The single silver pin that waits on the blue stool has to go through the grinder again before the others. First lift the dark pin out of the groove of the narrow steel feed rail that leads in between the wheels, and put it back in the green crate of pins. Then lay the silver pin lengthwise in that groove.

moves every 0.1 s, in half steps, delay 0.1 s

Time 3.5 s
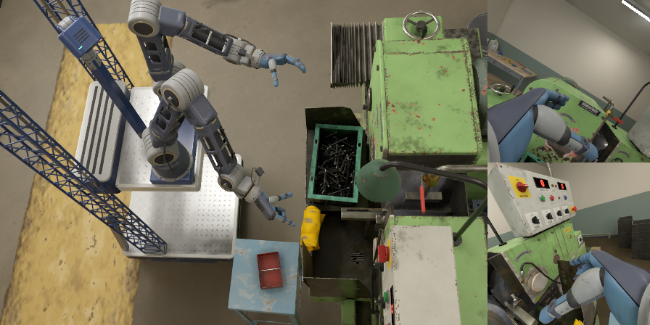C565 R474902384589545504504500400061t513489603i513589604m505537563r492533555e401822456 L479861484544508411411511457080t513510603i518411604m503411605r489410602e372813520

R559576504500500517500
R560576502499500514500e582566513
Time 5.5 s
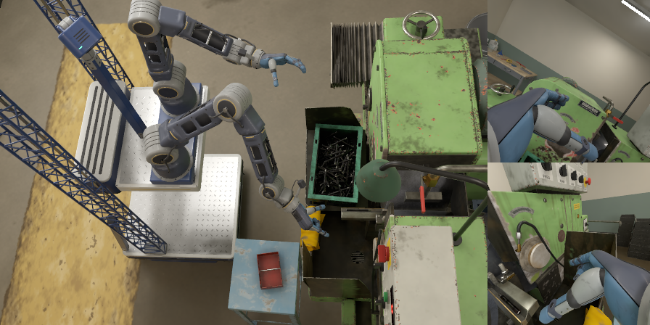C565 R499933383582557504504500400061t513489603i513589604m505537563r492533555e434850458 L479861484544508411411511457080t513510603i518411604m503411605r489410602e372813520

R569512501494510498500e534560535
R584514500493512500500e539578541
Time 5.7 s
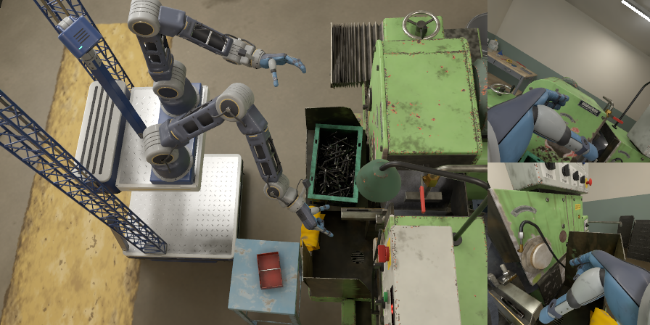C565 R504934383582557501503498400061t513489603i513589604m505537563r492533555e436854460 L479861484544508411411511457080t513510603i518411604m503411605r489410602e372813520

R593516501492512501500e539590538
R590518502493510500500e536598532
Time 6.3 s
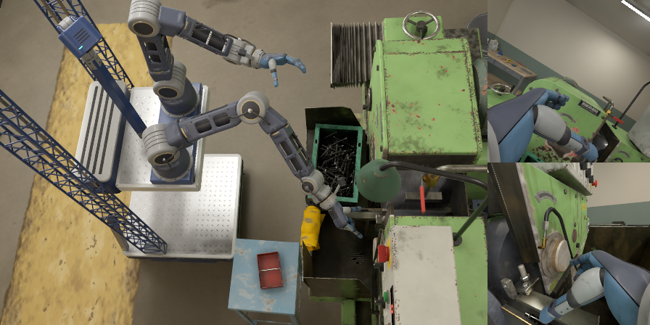C565 R529943383581557489492492401061t513489603i513589604m505537563r492533555e447881469 L479861484544508411411510457080t513510603i518411604m503411605r489410602e372813520

hold
R494502501
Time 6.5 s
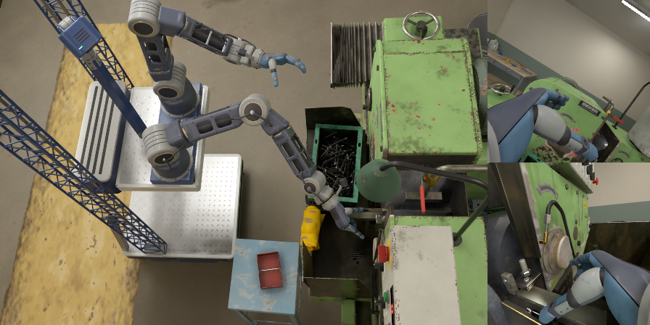C565 R530945383582557489492492401061t514489603i513589604m505537563r492533555e447884469 L479861484544508411411511457080t513510603i518411604m503411605r489410602e372813520

R484500501t497500500
R470500503499500502500
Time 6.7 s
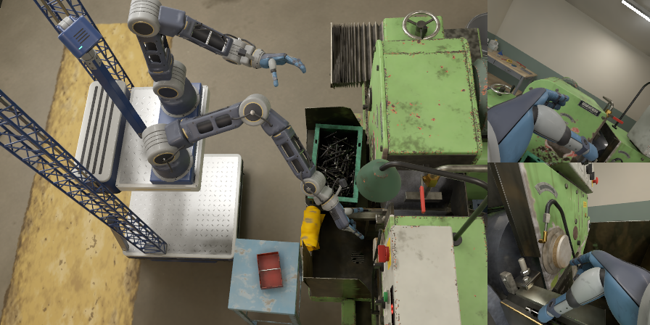C565 R529946383582557489492492401061t515489603i513589604m505537563r492533555e447884469 L479861484544508411411511457080t513510603i518411604m503411605r489410602e372813520

R463500503t496500500 L497498500
R462500502t495500500
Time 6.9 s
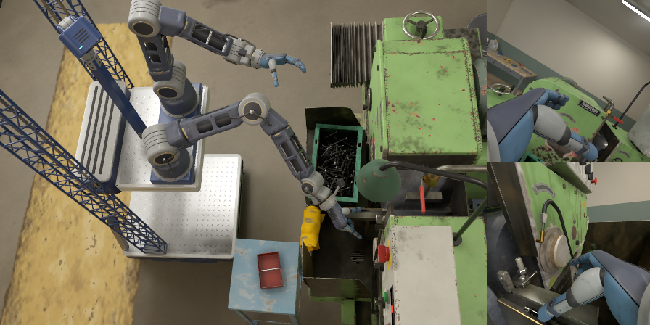C565 R526946383581557489492492401061t516490603i513589604m505537563r492533555e447882469 L479861484544508411411511457080t513510603i518411604m503411605r489410602e372813520

R462500502
R465500504t494500500
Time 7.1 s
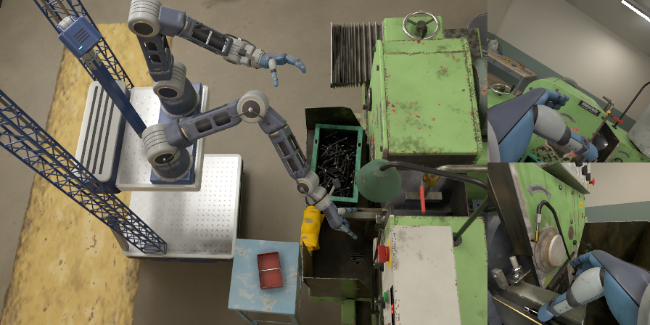C565 R523946383581557489492492401061t516490603i513589604m505537563r492533555e446880470 L479861484544508411411511457080t513510603i518411604m503411605r489410602e372813520

R478500503t494500499
Rt493499499
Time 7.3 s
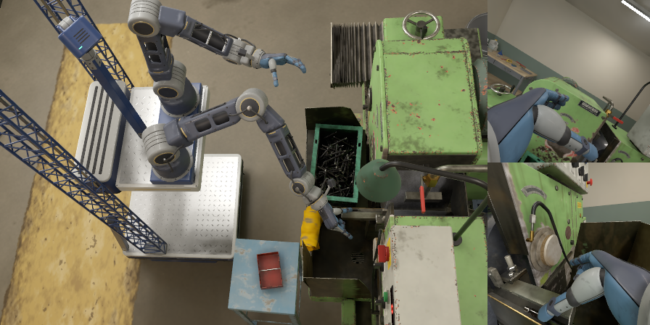C565 R519946383581557489492492401060t515490604i513589604m505537563r492533555e445878471 L479861484544508411411511457080t513510603i518411604m503411605r489410602e372813520

R496494499t493499499
R496484499t493499499
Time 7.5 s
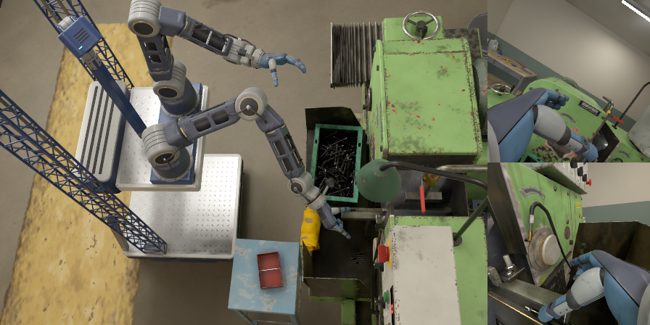C565 R518946384581557489492492401061t515490603i513589604m505537563r492533555e445877471 L479861484544508411411511457080t513510603i518411604m503411605r489410602e372813520

R497474500
R497470500t498500500
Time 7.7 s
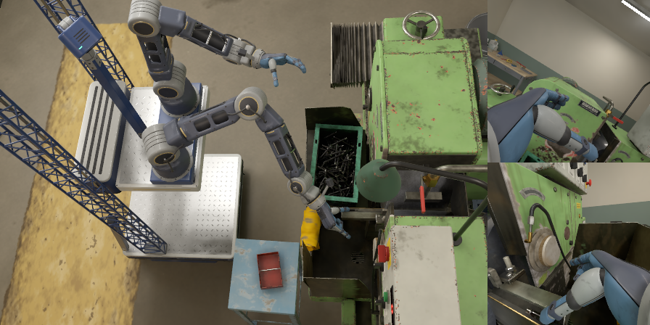C565 R518944383581557489492492401061t510489603i513589604m505537563r492533555e445876471 L479861484544508411411510457080t513510603i518411604m503411605r489410602e372813520

R498478499t503500501
Rt504501501
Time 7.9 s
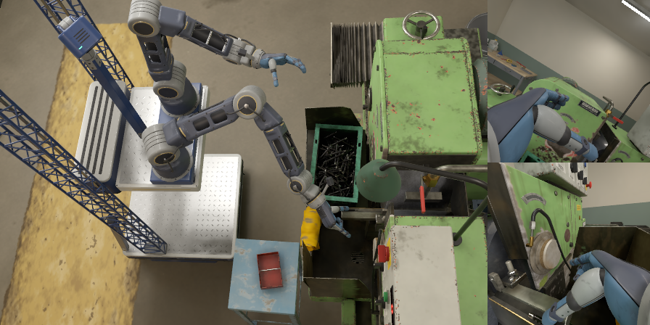C565 R518941383581557489492491401061t508489602i513589604m505537563r492533555e444873471 L479861484544508411411511457080t513510603i518411604m503411605r489410602e372813520

Rt504501501
hold
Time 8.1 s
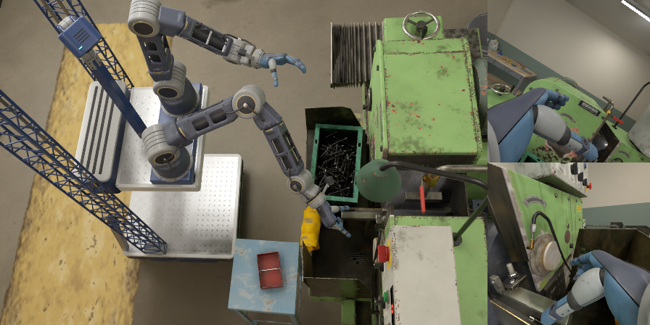C565 R518940383581557489492491401061t511489603i513589604m505537563r492533555e444873471 L479861484544508411411511457080t513510603i518411604m503411605r489410602e372813520

R497498500t501505501i500495501
R496498505501502508500t501510499i500489497
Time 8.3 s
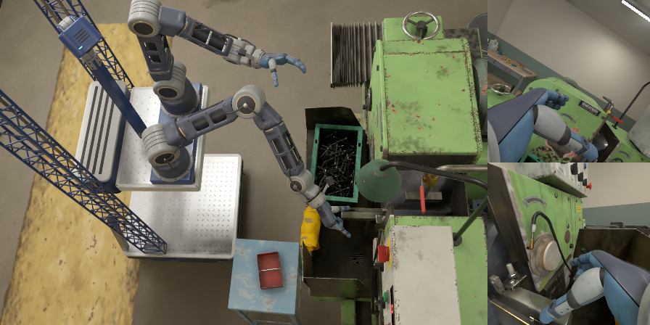C565 R518940383581557489492491401060t512490603i513589604m505537563r492533555e444873471 L479861484544508411411511457080t513510603i518411604m503411605r489410602e372813520

R494498508503502517500t500512494i500486491
R493498512504500525500t500513488i500487487
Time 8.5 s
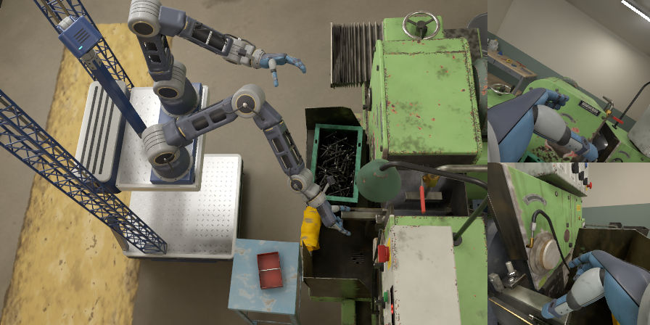C565 R518941384578561488492492401048t513497604i513579604m505537563r492533555e443872471 L479861484544508411411511457080t513510603i518411604m503411605r489410602e372813520

R492500514505500531500t500511488i500490490
R494498515505502534500t501512492i501490495
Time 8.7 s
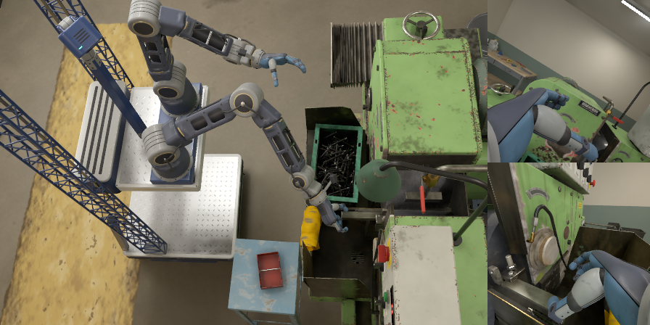C565 R517941385574567489493492401038t513504599i513572596m505537563r492533555e442869471 L479861484544508411411511457080t513510603i518411604m503411605r489410602e372813520

R493500517505502534500t501511496i501490498
R491500516505502534500t501510499i501489500
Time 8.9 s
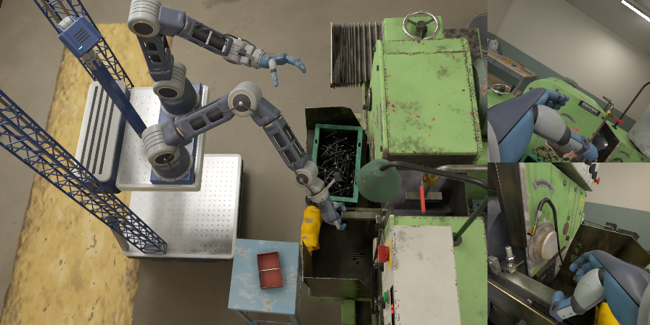C565 R516941387562578491493494400026t514512591i514565592m505537563r492533555e441867470 L479861484544508411411511457080t513510603i518411604m503411605r489410602e372813520

R491500516505502534500t500509499i500495500
R494500515505502534500t500505500i500498500e498486476
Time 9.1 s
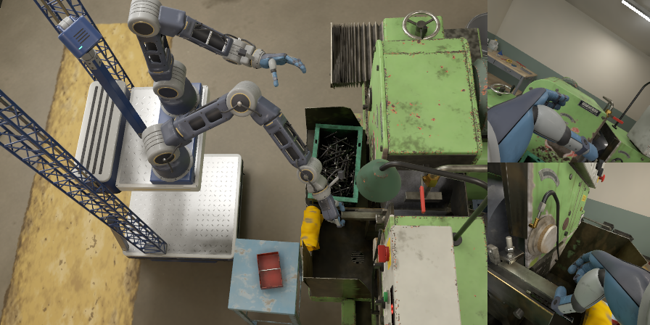C565 R515942389552585492493495400017t514518591i514558592m505537563r492533555e441865469 L479861484544508411411511457080t513510603i518411604m503411605r489410602e372813520

R494502515507502535500t500500499i501495498m500500499r500501499e500490473
R492500514507500535500t500497500i500498500r500501500e504500478
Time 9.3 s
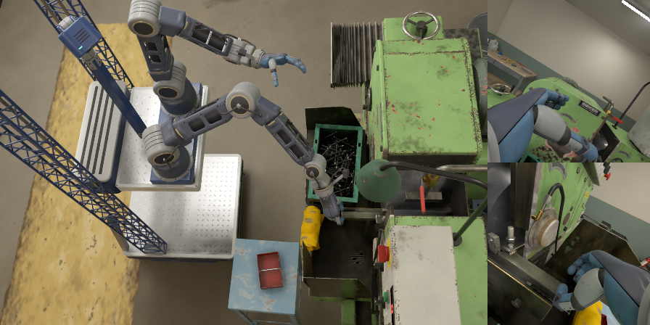C565 R514943391540591493492496400013t514522591i514557591m505536563r492533555e440863467 L479861484544508411411511457080t513510603i518411604m503411605r489410602e372813520

R494502515505500534500t500501500e507508480
R494502515505502534500t500504499i500496499e511516478
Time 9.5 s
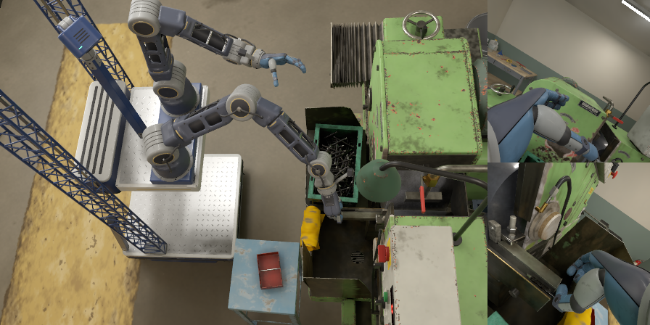C565 R513943392530595495493497400013t514520590i515555591m505536562r491534555e441863465 L479861484544508411411511457080t513510603i518411604m503411605r489410602e372813520

R492502514506502532500t501513495i502488494m500500498r500500498
R493502512504500525500t500502500i500498500m500500501r500499500
